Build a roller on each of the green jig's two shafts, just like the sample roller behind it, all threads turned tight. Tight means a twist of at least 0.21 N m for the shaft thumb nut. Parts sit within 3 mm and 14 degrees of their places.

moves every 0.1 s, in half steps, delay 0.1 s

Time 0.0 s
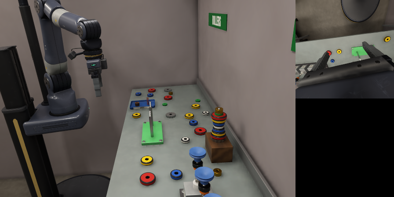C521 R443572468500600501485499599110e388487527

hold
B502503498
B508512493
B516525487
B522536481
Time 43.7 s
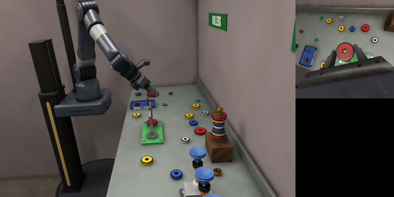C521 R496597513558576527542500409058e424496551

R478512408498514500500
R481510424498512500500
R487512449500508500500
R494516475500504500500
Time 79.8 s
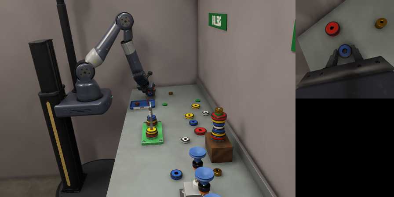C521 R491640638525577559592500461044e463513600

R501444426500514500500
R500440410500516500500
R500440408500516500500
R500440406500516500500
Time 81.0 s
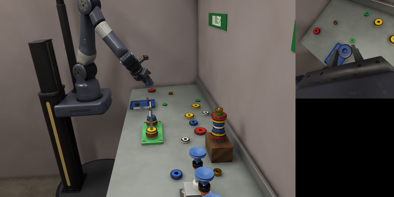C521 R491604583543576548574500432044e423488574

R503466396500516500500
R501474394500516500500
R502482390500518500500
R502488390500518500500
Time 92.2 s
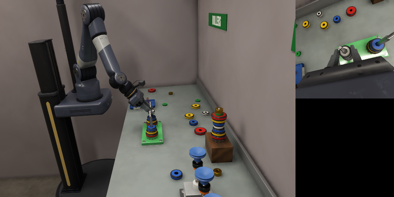C521 R492623519564577498496500400038e431500547

R500514500
hold
hold
hold
hold
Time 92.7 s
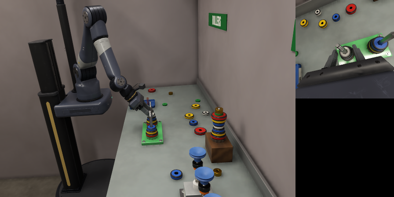C521 R492626519565576498496500400050e434502544

R500476502
R504450502500498500500
R518430506500492502500
R539424508500488502500
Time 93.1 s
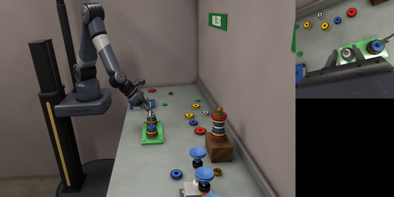C521 R493619519564576499498500400050e431499548

R567446512500488500500
R591476514500486500505
R603502515500486500500
R605516515500486500500
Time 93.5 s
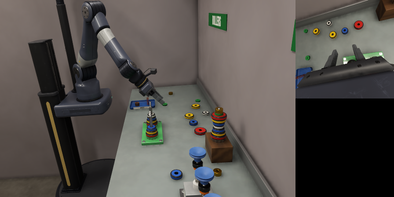C521 R509610521564577505508500400054e432497554

R601522519500488498500
R598522523500488498500
R598524527500486500500
R595528533500486500500
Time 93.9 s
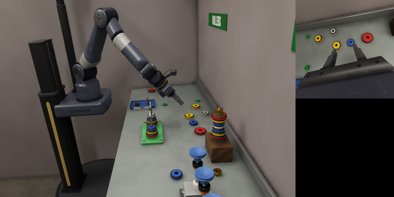C521 R532615526563577511518500402055e446505552

R593530538500486498500
R590532544500486498500
R584532550500488498500
R578532553500488498500
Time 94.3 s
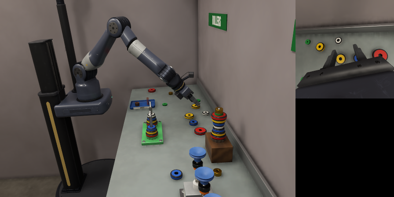C521 R552622534561577518528500404055e460517552

R568530552500488500500
R550524545500490500500
R533516533500494498500
R520510522
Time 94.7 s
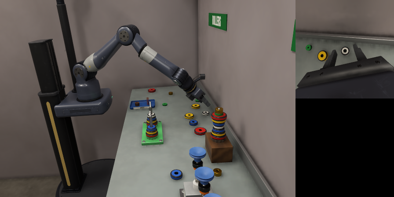C521 R566628545560577523536500407055e470528556

R509506511500498500500
R503502506
hold
hold
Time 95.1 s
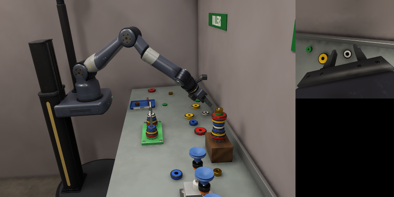C521 R569630547559577524537500407055e472531557

hold
hold
hold
R498498498
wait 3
R496502500500492500500
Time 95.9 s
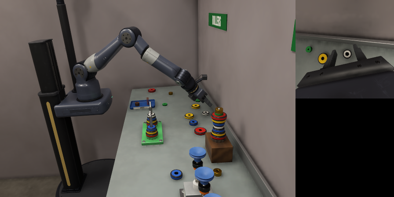C521 R569630547559577524537500407055e472531557

R496508500500484500500
R496514500500478500500
R496514502500472498500
R496516502500468498500
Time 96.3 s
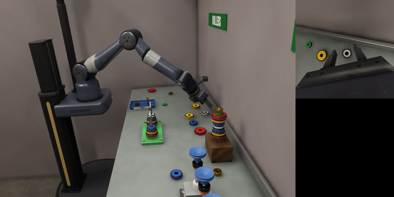C521 R568632547556577531549500413055e473534555

R496518500500466500500
R496518502500468500500
R496518502500472500500
R496522500500478500500
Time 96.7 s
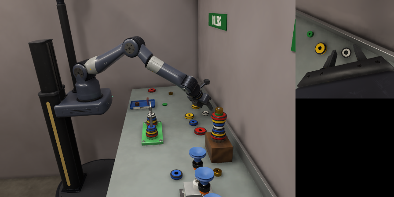C521 R568636547547577544569500428055e476542551

R496528500500486500500
R498528500500494500500
R498524500500498500476
R498514500
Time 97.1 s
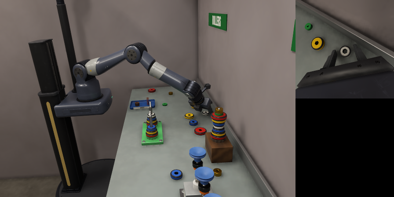C521 R567642547542577548575500434055e478550549

hold
hold
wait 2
R500498502500500500492
hold
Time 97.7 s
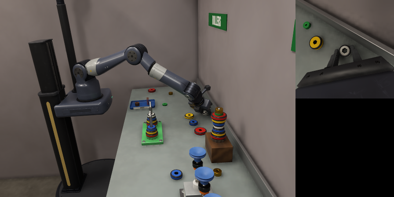C521 R567644547542577548575500434038e478552549

R498500500
hold
R498494500
R496476500
R492452497500502500500
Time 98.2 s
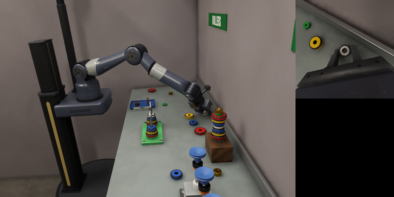C521 R567644547542577548575500434038e478552549

R477434486500504500500
R458428472500508500500
R440438456500512500500
R425456445500514500500
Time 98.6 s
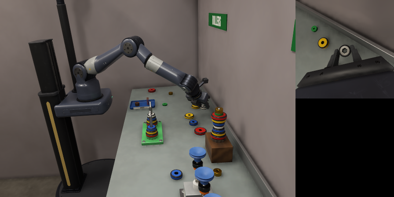C521 R563631544544577547573500431038e473539548

R419466441502514500500
R417466440500514500500
R421466443500516500500
R419464443500516500500
